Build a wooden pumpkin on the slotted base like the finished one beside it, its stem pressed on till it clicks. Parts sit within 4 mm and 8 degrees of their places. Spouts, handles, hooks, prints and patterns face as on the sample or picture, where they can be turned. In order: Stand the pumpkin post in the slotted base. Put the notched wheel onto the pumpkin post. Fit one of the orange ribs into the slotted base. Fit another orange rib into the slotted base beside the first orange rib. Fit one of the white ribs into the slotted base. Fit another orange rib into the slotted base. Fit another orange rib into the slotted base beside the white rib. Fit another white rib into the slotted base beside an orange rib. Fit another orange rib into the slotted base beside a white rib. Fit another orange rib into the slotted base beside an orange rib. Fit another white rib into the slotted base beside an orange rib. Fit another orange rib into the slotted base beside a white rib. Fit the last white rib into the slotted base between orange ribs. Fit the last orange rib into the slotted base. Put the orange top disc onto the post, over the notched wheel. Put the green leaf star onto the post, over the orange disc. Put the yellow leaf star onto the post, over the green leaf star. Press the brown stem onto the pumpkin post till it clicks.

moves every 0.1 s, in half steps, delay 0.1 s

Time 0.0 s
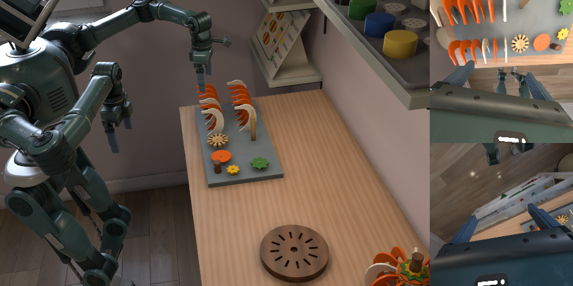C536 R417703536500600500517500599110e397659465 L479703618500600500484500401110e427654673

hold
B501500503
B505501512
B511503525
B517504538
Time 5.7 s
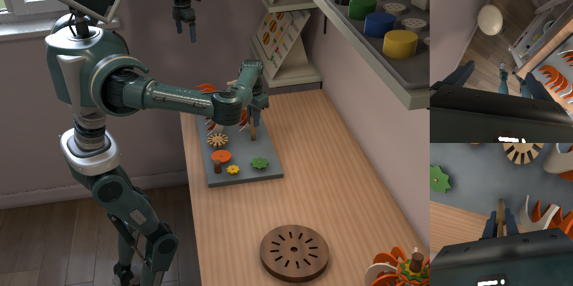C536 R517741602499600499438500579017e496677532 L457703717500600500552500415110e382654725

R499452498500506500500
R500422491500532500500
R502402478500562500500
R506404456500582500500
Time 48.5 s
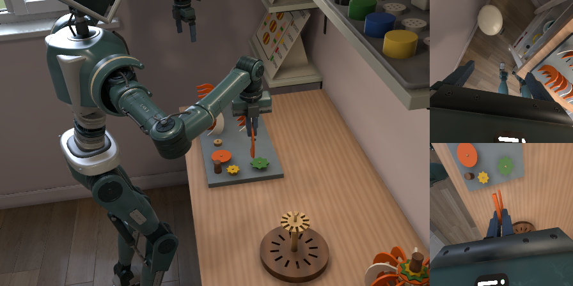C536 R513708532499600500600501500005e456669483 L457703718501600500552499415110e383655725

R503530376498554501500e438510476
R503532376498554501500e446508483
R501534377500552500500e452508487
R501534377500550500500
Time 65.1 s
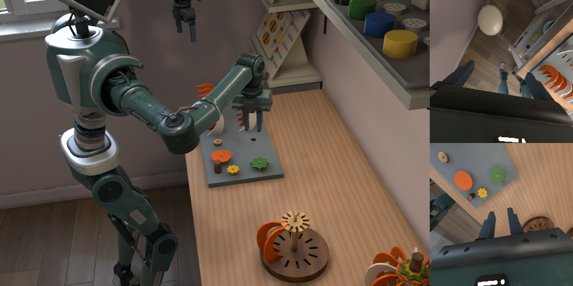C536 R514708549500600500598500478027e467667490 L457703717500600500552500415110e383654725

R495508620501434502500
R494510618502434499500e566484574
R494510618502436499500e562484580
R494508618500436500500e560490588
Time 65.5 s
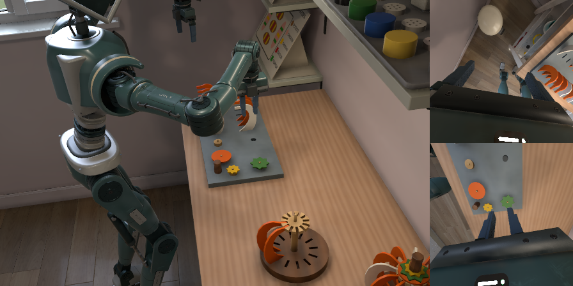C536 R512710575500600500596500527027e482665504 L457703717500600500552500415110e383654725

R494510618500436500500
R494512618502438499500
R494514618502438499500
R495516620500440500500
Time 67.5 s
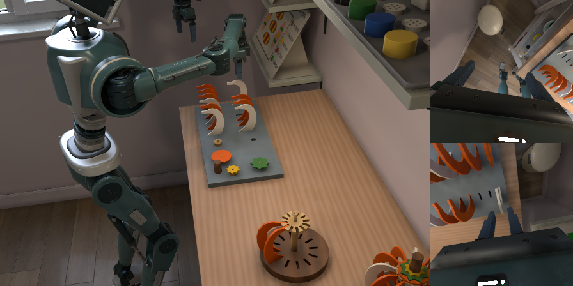C536 R508726664499600500487500599027e490670591 L457703718501600500552500415110e383655725

R502554499
R501552502
R500538500
R500520500499500498478
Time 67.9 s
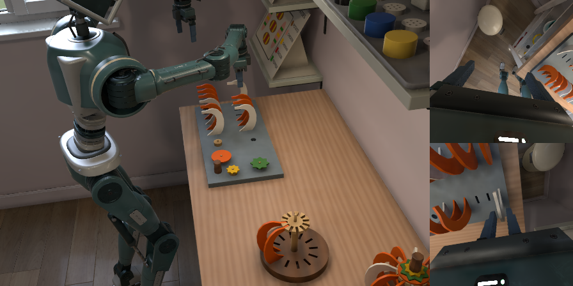C536 R508736664499600500488500599022e490675592 L457703718500600500552500415110e383655725

R502508499
R500502500500500500500
hold
R500496500
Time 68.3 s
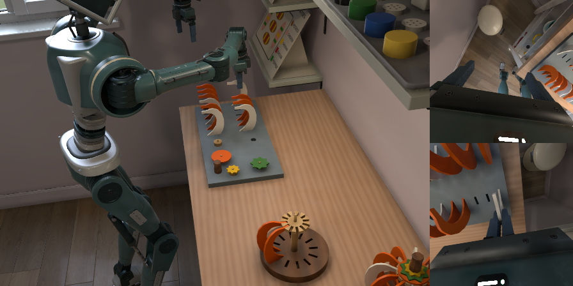C536 R508737664500600500488500599005e489676592 L457703718500600500552500415110e383655725

R500480500
R500454500500504500500
R501422493500524500500
R504398482500546500500
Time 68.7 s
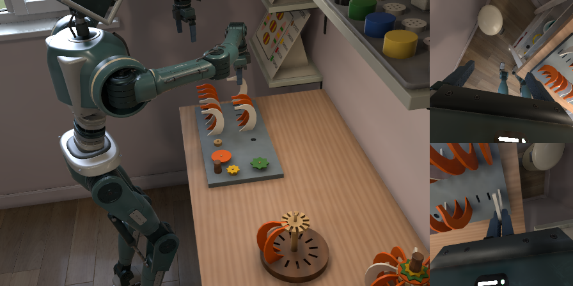C536 R508731664500600500491500600005e490674592 L457703718500600500552500415110e383655725

R508394460501560502500
R513404439501568502500
R517424421500576500500
R521442410500580500500
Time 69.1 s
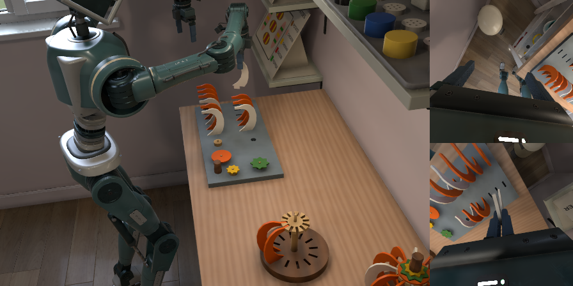C536 R510710654500600500536500593005e494663583 L457703718500600500552499415110e383655725

R521458401501582502500
R523470398501584502500
R523482398499586503500
R523488398498588501500
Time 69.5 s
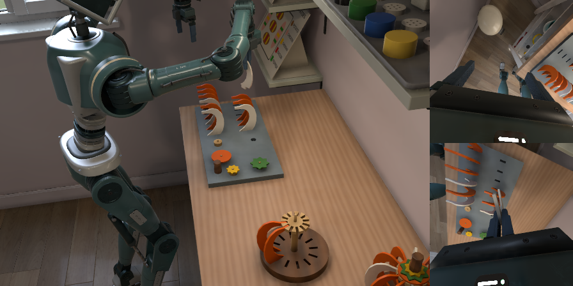C536 R516701630500600501587500550005e499659558 L457703717501600500552499415110e383655725

R524494399500590500500
R522500400500590500500
R522504400501590502500
R523506402500592500500
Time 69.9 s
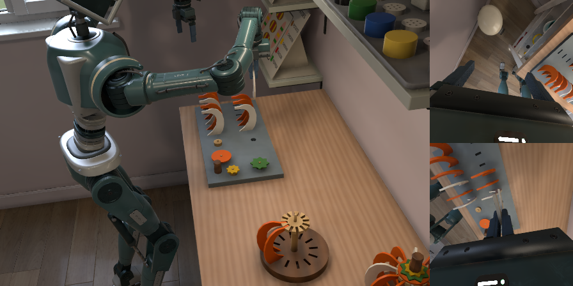C536 R520701609500600501599500487005e498660539 L457703717501600500552499415110e383655725

R523510402500592500500e479502421
R521512403498592501500
R521512403501592502500
R522514405500592500500
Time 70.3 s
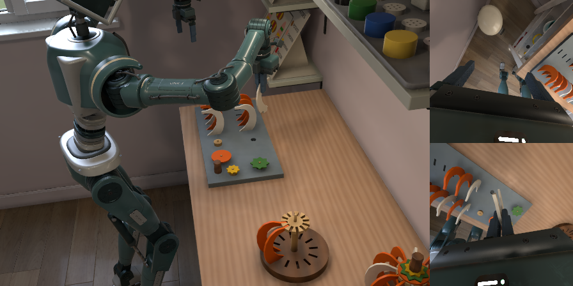C536 R525703591501600500575500434005e494661526 L457703718501600500552499415110e383655725

R521516406500594500500
R521518406498594501500
R521520403500592500500
R521522403500592500500
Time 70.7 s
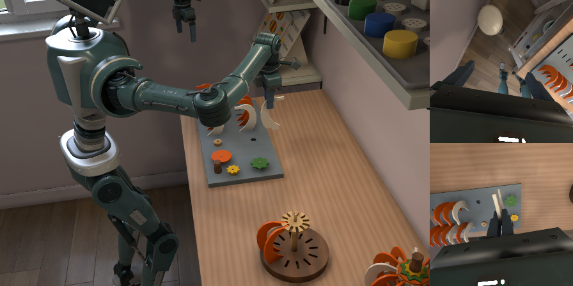C536 R529706571501600500516500401005e488664512 L457703718501600500552499415110e383655725

R521522403500592500500
R521522403500590500500
R521524403500590500500
R521526403500588500500
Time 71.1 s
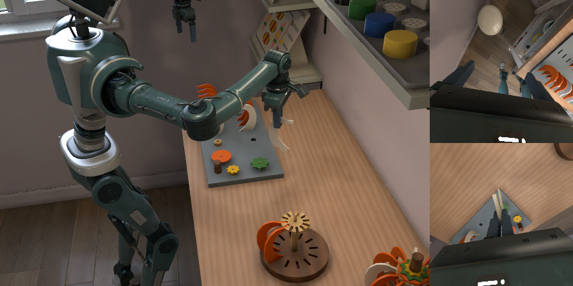C536 R534711550501600500451500413005e480667502 L457703718501600500552499415110e383655725

R522526400500588500500
R521528399500586500500
R521530399500584500500
R521532399500582500500
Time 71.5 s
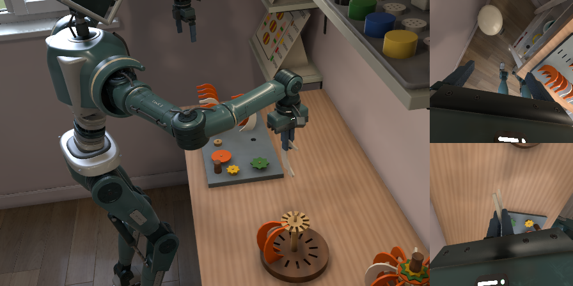C536 R539718527500600500406500466005e472669494 L457703718501600500552499415110e383655725

R522532396500580500500
R523534393500576500500
R525536392500572500500
R523536398500566500500
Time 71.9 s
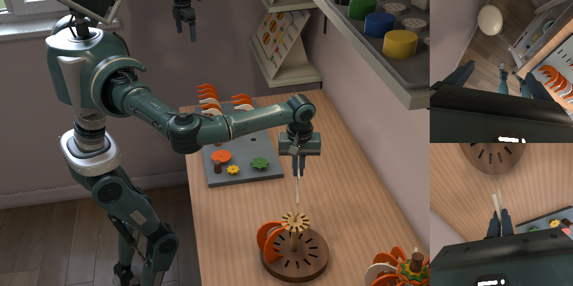C536 R544725504499600500403499523005e471670493 L457703718501600500552499415110e383655725

R516528419499548498500
R512518444497530499500
R507510474497514499500
R503504494
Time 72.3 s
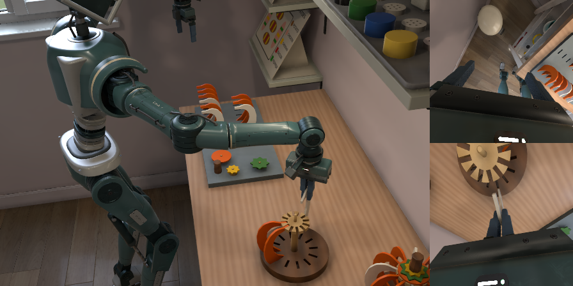C536 R547729492500600500412500547005e473671494 L457703717501600500552500415110e383655725

R500500500500500500500
hold
hold
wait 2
R501500502
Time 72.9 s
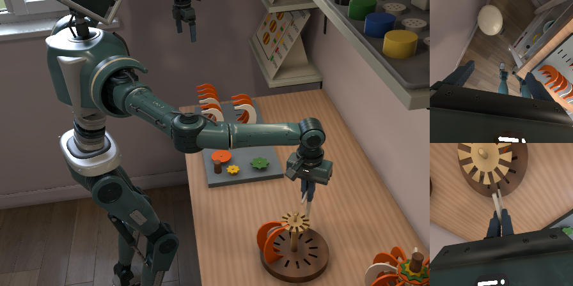C536 R547729492500600500412500547005e473671494 L457703718500600500552500415110e383655725

hold
hold
hold
R494502488
R484502474501500502500
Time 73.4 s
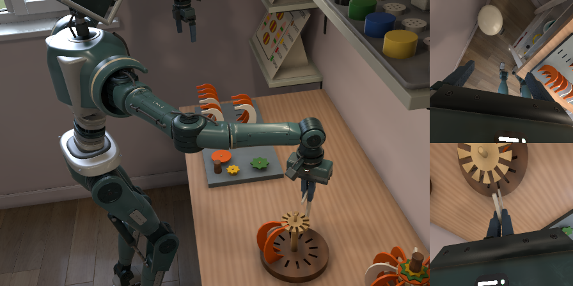C536 R547729492500600500412500547005e473671495 L457703718500600500552500415110e383655725

R482504471
R488506477
R493508486
R496510493
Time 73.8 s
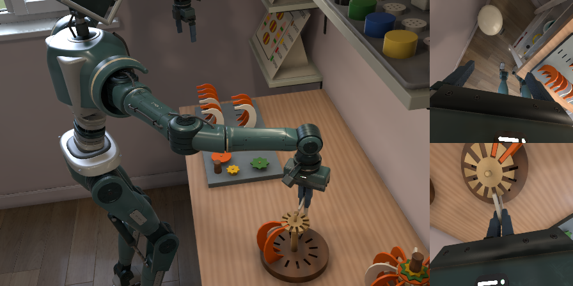C536 R544730486499600500412499547005e471671493 L457703717501600500552500415110e383655725

R499512498
R500514500
R501514502
R500512500
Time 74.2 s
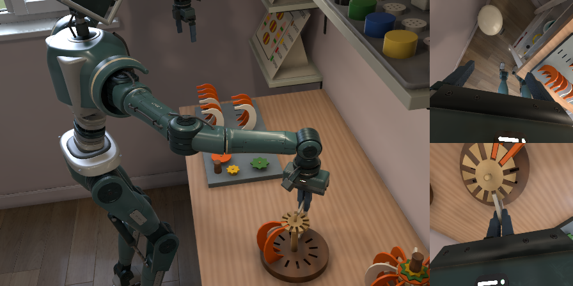C536 R544733486499600500412499547005e471671493 L457703718500600500552500415110e383655725

R500510500
R500508500
hold
hold
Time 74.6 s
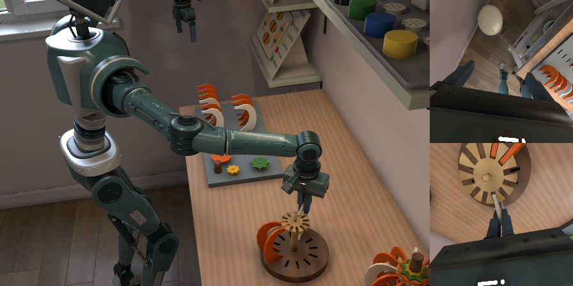C536 R544735486499600500412499547005e471671493 L457703718500600500552500415110e383655725

R500500500
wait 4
R499500498
hold
hold
hold
R500500500500500500515
hold
hold
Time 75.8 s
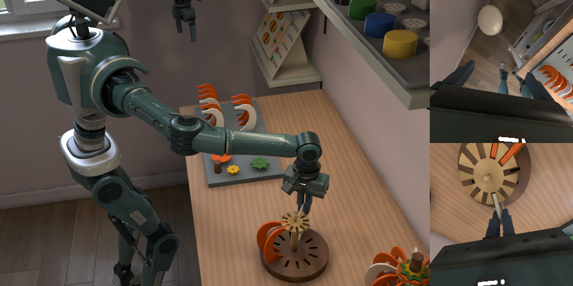C536 R544735486499600501412499547012e471671493 L457703718500600500552500415110e383655725

hold
R500488500
R500468500
R498440505500490500507
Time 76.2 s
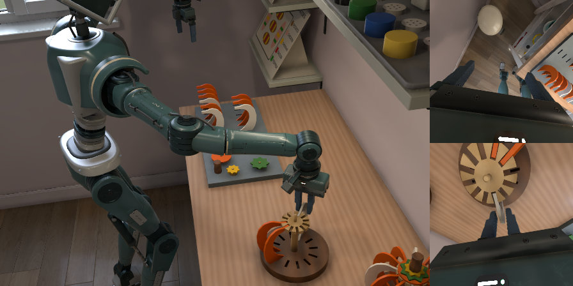C536 R544733486499600500412499547020e471671493 L457703717500600500552500415110e383655725

R494412514500472500500
R487402536500454500500
R476416562500440500500
R469438584500428500500
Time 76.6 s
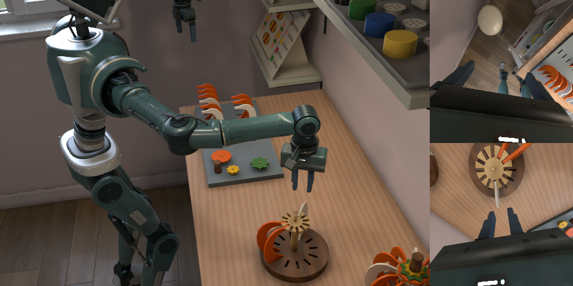C536 R542716491499600500403499525027e469669491 L457703718500600500552500415110e383655725

R463456594500422500500
R463472598500418500500
R462482601500416500500
R462490599499414503500
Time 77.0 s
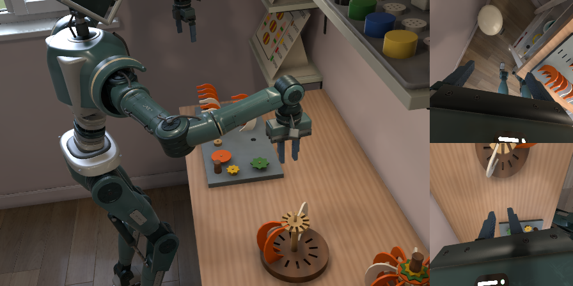C536 R534707510500600499405500468027e465669489 L457703718500600500552500415110e383655725

R463494598501412502500
R465498597501412502500
R464500595500412500500
R464502595500410500500
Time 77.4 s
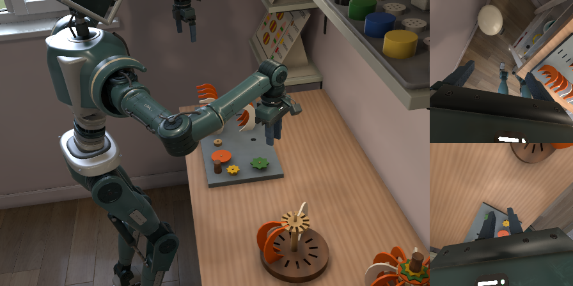C536 R526706530500600498443499418027e466669489 L457703717500600500552500415110e383655725

R465504593501408502500
R467506592501408502500
R466508590500408500500e531494524 Le502500499
R466508590502408499500
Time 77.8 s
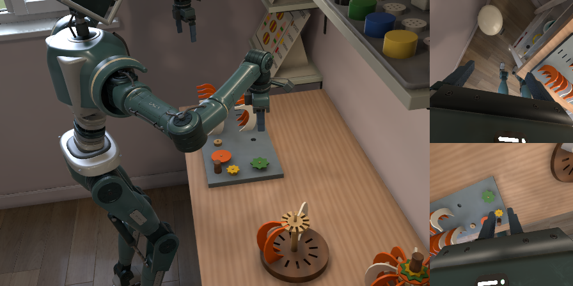C536 R519707550501600499507499400027e472669494 L457703718500600500552500415110e383655725

R466508590502408499500
R465512588501408502500
R467510587500406500500
R468510589500406500500
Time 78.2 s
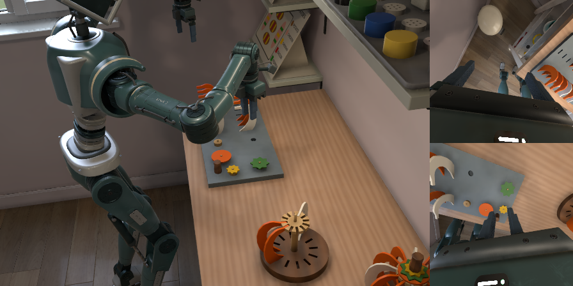C536 R511709568501600500568499427027e479668501 L457703718500600500552500415110e383655725

R466514590500408500500e543498556
R466514590500408500500e542494564
R466514590500408500500
R464516591500410500500
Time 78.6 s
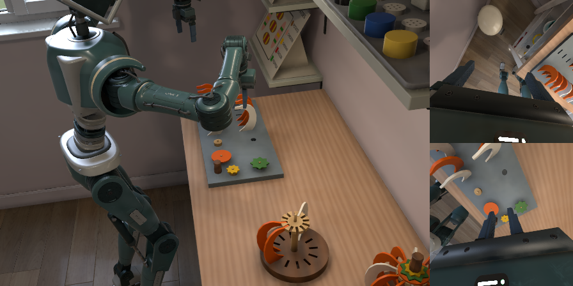C536 R504711587501600500599499487027e488668513 L457703717500600500552500415110e383655725

R464516591500410500500
R462516592500410500500
R463518594500412500500
R464520595500414500500
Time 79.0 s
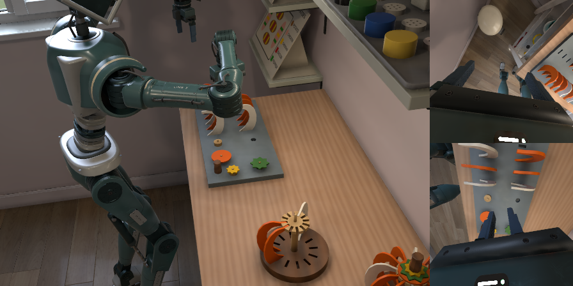C536 R496715607500600500586500551027e496669530 L457703717500600500552500415110e383655725

R462520596500416500500
R462520599500418500500e510502601
R460522600500420500500
R461522602500424500500
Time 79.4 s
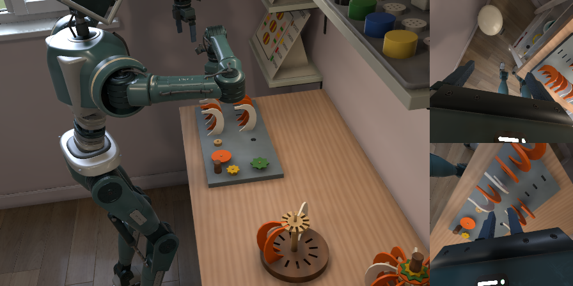C536 R487720630500600500535500594027e500671557 L457703718500600500552500415110e383655725

R461526602500428500500
R465522588500440500500
R473516566500458500500
R486508539502476499500
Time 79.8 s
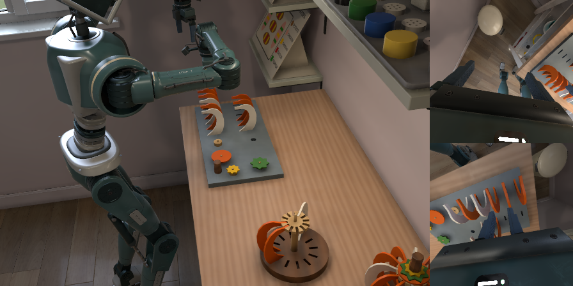C536 R480724648500600499492501600027e496673576 L457703718500600500552500415110e383655725

R495504516
hold
hold
hold
R500520500
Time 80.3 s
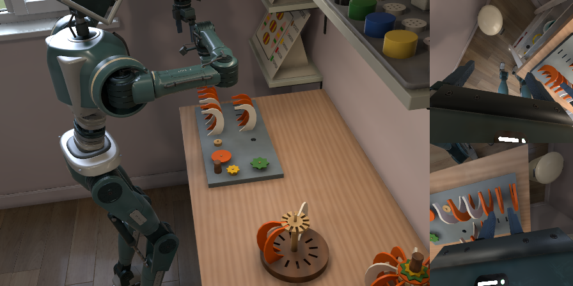C536 R479725650500600500488500599027e496673578 L457703717500600500552500415110e383655725

R500540500500500500495
R499554498
R500552500
R500538500
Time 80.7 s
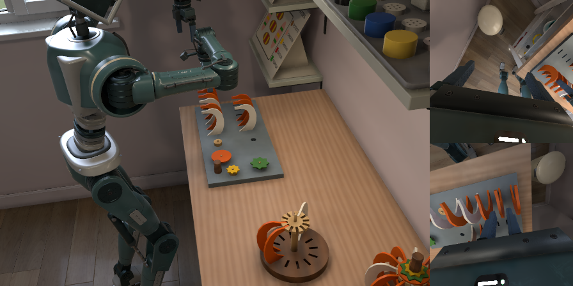C536 R479732650500600500488500599022e496676578 L457703718500600500552500415110e383655725

R500520500500500500478
R500508500
hold
hold
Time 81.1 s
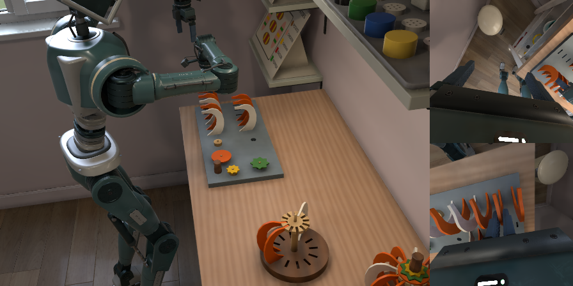C536 R479737650500600500488500599005e495679578 L457703718501600500552500415110e383655725

R500498500
R500480500
R500454500
R500418500500502500500
